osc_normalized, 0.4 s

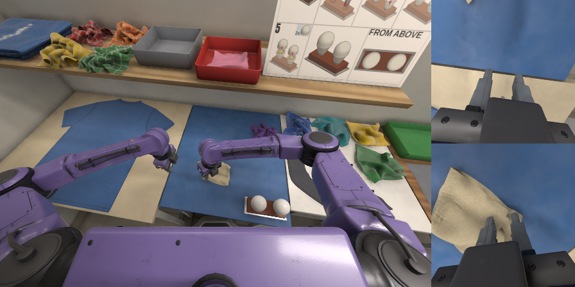R 367 33 36, -5 7 -100, -56 83 8, 26. L 386 201 86, 0 -1 -100, -98 19 0, 34. Base. Head 0 57. Camera 120 1 695, 54 0 -84, 0 -100 0

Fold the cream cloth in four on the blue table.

[-0.005, 0.006, -0.048, 0.000, 0.000, 0.000, 0.44, 0.000, 0.000, 0.000, 0.000, 0.000, 0.000, 0.27, 0.000, 0.000, 0.000, 0.000, 0.000]
